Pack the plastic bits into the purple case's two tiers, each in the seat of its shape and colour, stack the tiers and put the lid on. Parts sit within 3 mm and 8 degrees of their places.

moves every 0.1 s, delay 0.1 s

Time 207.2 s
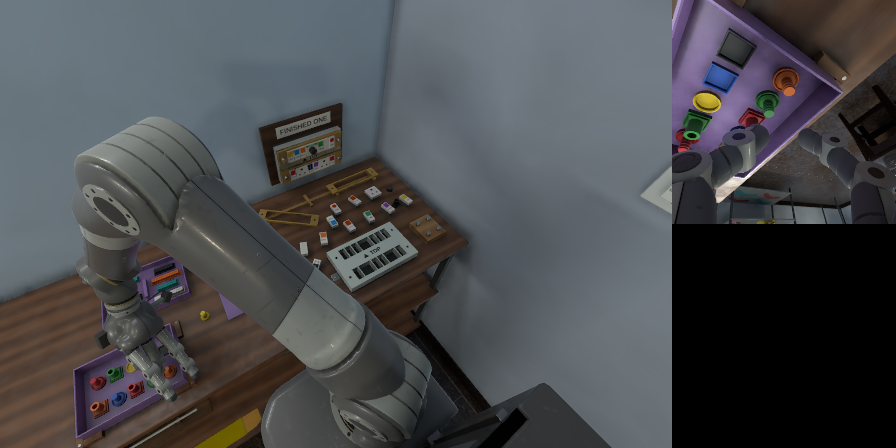C550 R393688305497592461589484458028t500473676i530625657m500524678r470624657e457548311

R548498524506502498500e524482498
R547499524506502498500
R547500524506503498500
R547500524506503498500
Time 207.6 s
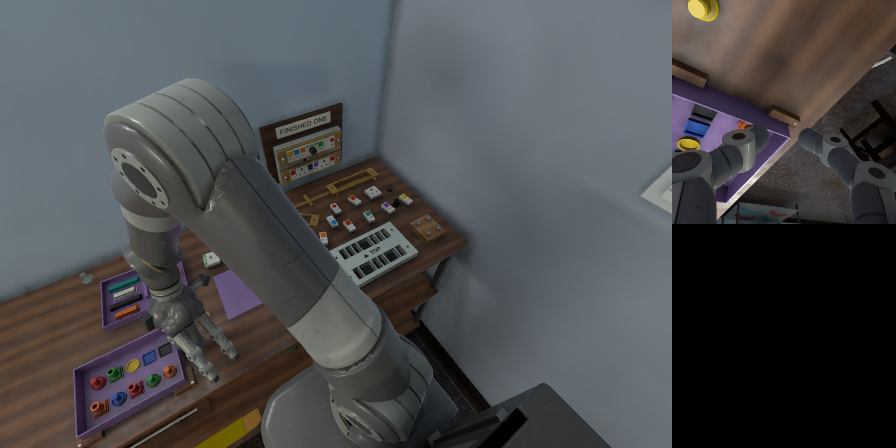C550 R414687316497595469587487453028t500473676i530625657m500524678r470625657e467540309

R547500524505503498500
R546499524505503497500
R546499524506503497500
R547500524506503498500
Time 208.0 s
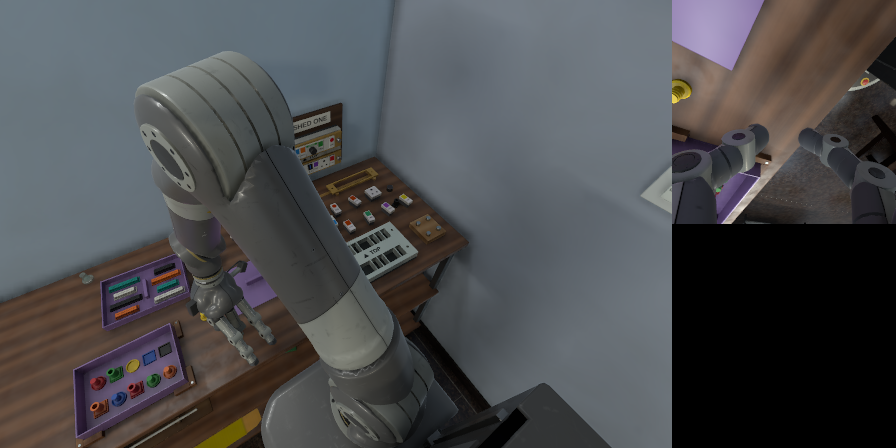C550 R434686326499597477584489447028t500473676i530625657m500524678r470625657e476535308

R547500524506503498500
R546500525506503497500
R546501524506503497500
R546503523506503497500
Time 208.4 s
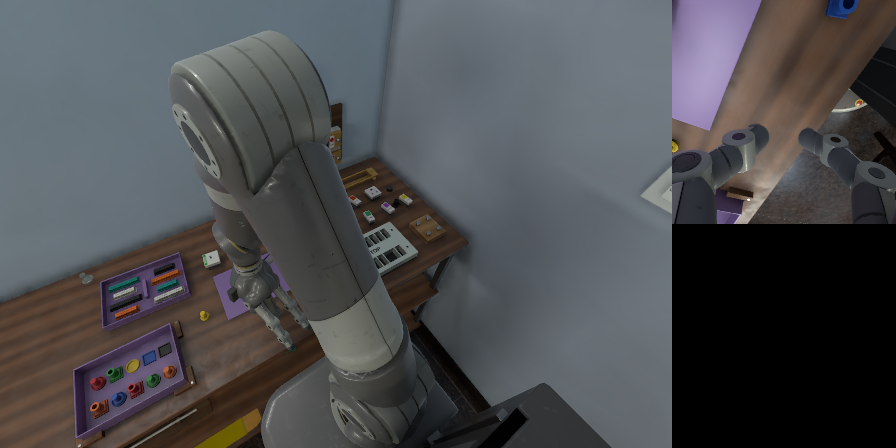C550 R455687337500599486581492443028t500473676i530625657m500524678r470625657e484532308

R546504524506503497500e513498506
R541507522505503497500
R534511518505503498500
R522515512504502498500
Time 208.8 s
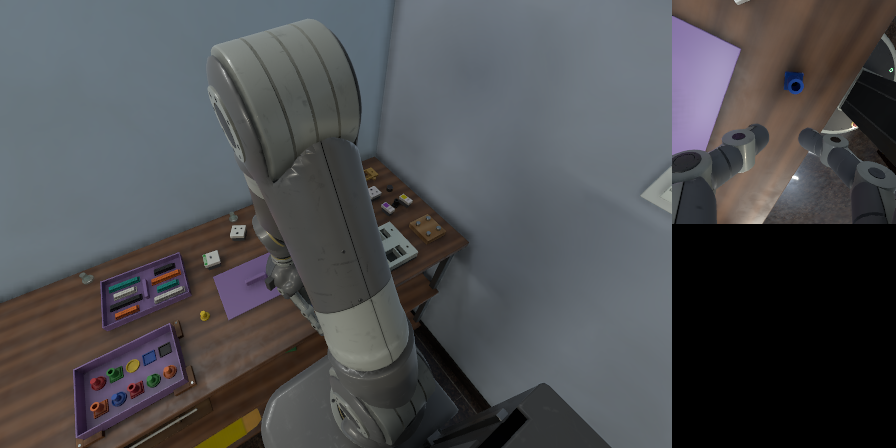C550 R474689347502600493578494438028t500473676i530625657m500524678r470625657e488532312

R512515506503501498500
R505509503
hold
R500500500
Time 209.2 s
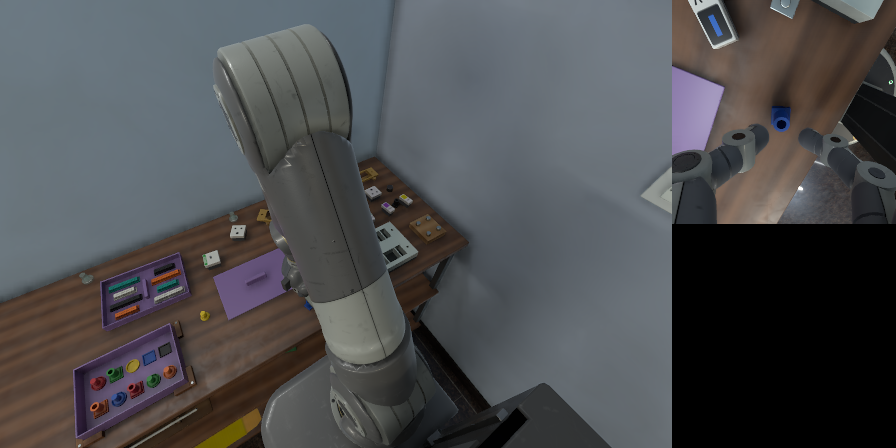C550 R479694349504600496578495437028t500473676i530625657m500524678r470625657e487534315

hold
R500502500
R500507500
R500513500500499500500
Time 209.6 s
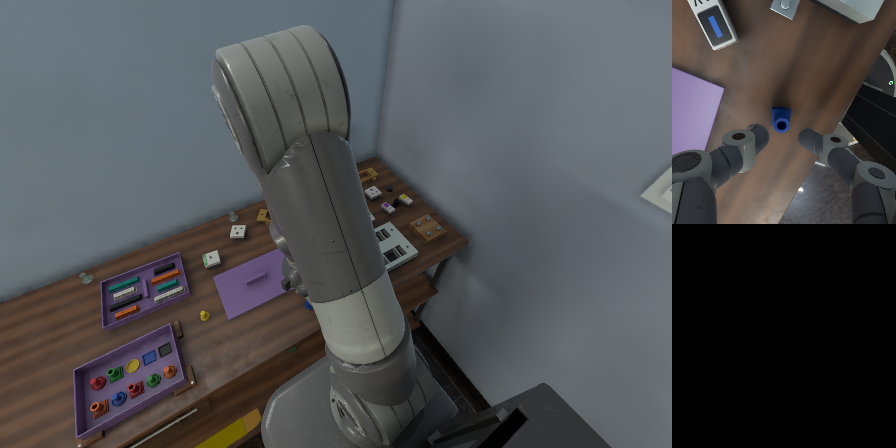C550 R479695350504600497577495437028t500473676i530625657m500524678r470625657e486535316

R500515501
R500514500
R500510500
R500506500t500505500m500496500
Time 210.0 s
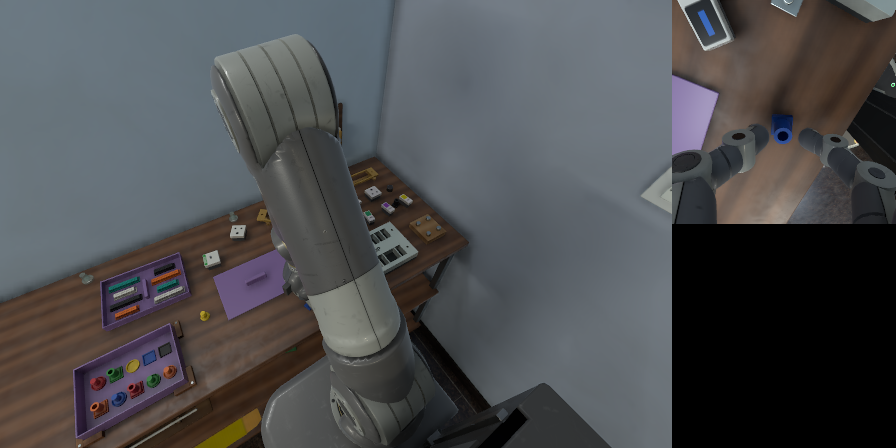C550 R479701350504600497578494438028t500473676i530625657m500524678r470625657e483538322

R500503500t500506500m500495500
R500502500
Rt500506500m500495500
Rt500506500m500495500
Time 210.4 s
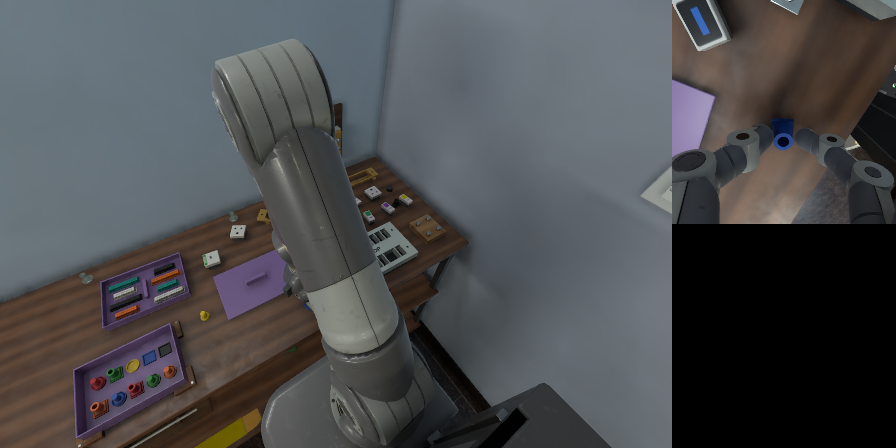C550 R479702350504600497578495438018t500479676i530625657m500520678r470625657e483539323

Rt500506500m500495500
Rt500502499m500498499
Rt500505498i500497503m500492497r500497503
Rt500508496i500493506m500486494r500493506
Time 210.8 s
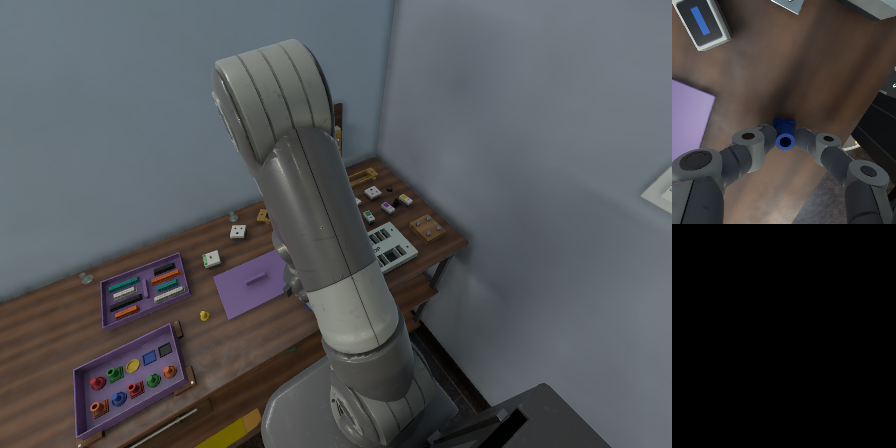C550 R479702350504600497578495438014t500481677i530625657m500519679r470625657e483539323

Rt500509496i500493506m500485494r500493506
Rt500510496i500492506m500484494r500492506
Ri500492506r500492506
R500496500i500492506r500492506
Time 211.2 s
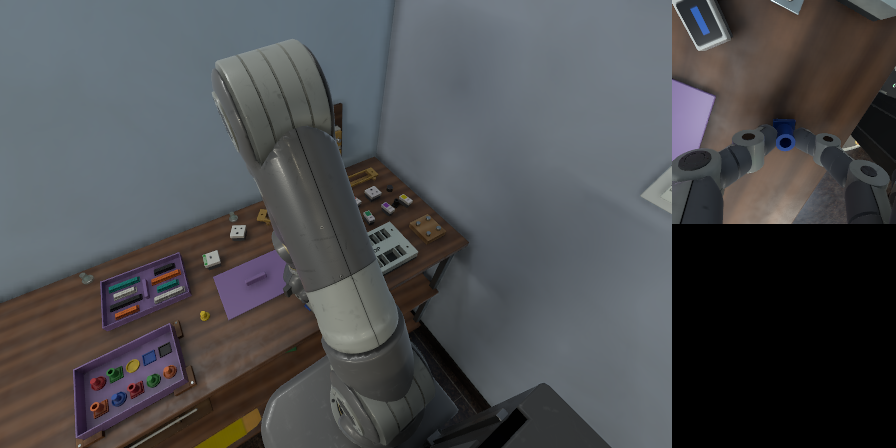C550 R479702350504600497578495438012t500482676i530616664m500517678r470616664e483539323

R500491499i500492505r500492505
R498484498500497500500i500492505r500492505
R494478498500494500500i500492505r500492505
R483475495500491500500i500492505r500492505
